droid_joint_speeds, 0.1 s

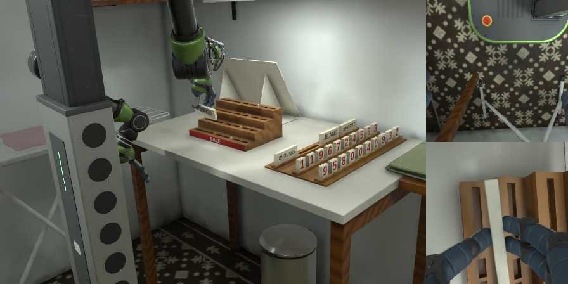R joints -44 21 73 25 -100 31, 448 211 984, 30 36 -88, 93 10 35, 5, tips 0 -11 144, 12 11 146, -12 12 146. L joints -4 -34 89 -1 -93 -1, 92 222 773, 2 -1 -100, -100 9 -3, 126, tips 0 75 145, 12 -74 147, -12 -74 147. Torso joints 816. Base. Camera -472 -1119 1398, 55 77 -33, 80 -60 -7

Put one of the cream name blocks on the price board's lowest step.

[0.05, 0.47, -1.01, 0.19, 0.01, 0.07, 1.00, 0.000, 0.000, 0.000, 0.000, 0.000, 0.000, 0.000, 0.000, 0.000, 0.01, 0.00, 0.00, 0.00, 0.00, -0.01, 0.00, 0.000, 0.000, 0.000, 0.000, 0.000, 0.000, 0.000, 0.000, 0.000, 0.000, 0.000, 0.000, 0.00]
